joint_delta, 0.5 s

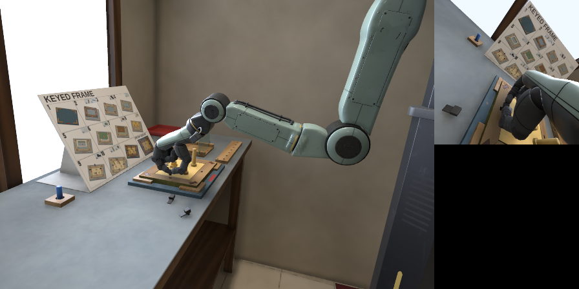R joints -47 1 104 -9 -65 5, 453 393 31, 13 -4 -99, 75 66 7, 1, tips 22 41 128, 24 69 131, 8 54 76, -13 51 67. Torso joints 703. Base. Camera -338 679 374, 84 -47 -28, -47 -88 7

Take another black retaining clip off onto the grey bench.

R491551441625520540499t502512494i503487492m500500500r500499500 B500500500
